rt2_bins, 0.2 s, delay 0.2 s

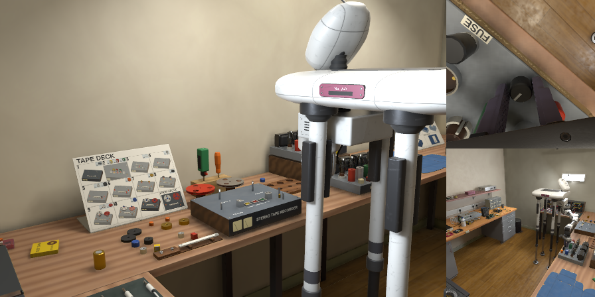R 459 -651 70, 0 1 -100, -79 61 0, 30. Base. Camera -644 992 610, 81 -56 -21, -57 -82 -3

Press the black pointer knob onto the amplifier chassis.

0 128 128 139 128 128 128 173 128 128 128
